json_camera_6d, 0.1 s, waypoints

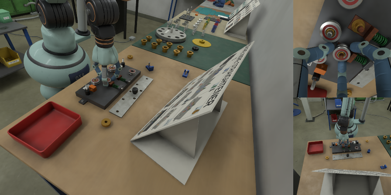R -162 -74 611, -13 72 68, 89 39 -25, 35, tips 0 -25 147, 22 12 147, -22 13 146. Base. Camera 423, 12 -72 -68
{"arm": {"position": [-0.162, -0.074, 0.611], "rotation": [0.446, -0.575, 0.686, 0.886, 0.393, -0.247], "gripper": 0.035, "thumb": [0.000, -0.025, 0.147], "index": [0.022, 0.012, 0.147], "middle": [-0.022, 0.013, 0.146]}, "base": [0.000, 0.000, 0.000]}

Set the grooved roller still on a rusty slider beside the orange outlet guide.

{"arm": {"position": [-0.161, -0.075, 0.611], "rotation": [0.446, -0.574, 0.687, 0.887, 0.388, -0.252], "gripper": 0.028, "thumb": [0.000, -0.021, 0.147], "index": [0.018, 0.011, 0.147], "middle": [-0.019, 0.011, 0.146]}, "base": [-0.001, 0.000, 0.000]}
